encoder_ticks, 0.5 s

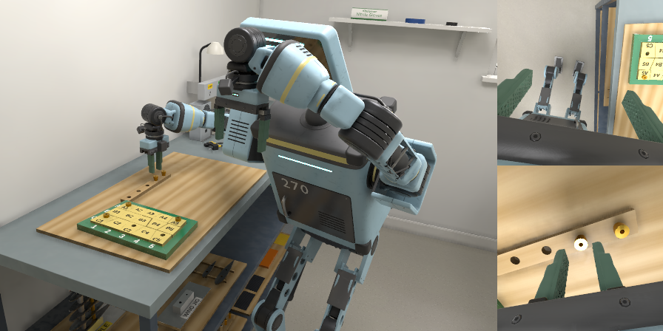R joints -45 51 86 118 -95 102 -110, 178 -615 914, 0 1 -100, -99 -16 -1, 31. L joints 150 1 -73 69 -65 115 -101, 431 -35 1225, 1 0 -100, 0 -100 0, 110. Torso joints 383. Base. Camera 1132 492 1513, -76 -54 -37, -60 80 6
1533,2623,3028,3394,972,3210,794,31,3751,2056,1217,2835,1308,3357,894,110,383,0,0,2048

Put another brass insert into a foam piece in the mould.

1535,2617,2990,3391,951,3178,788,29,3751,2057,1217,2835,1308,3357,894,110,383,0,0,2048
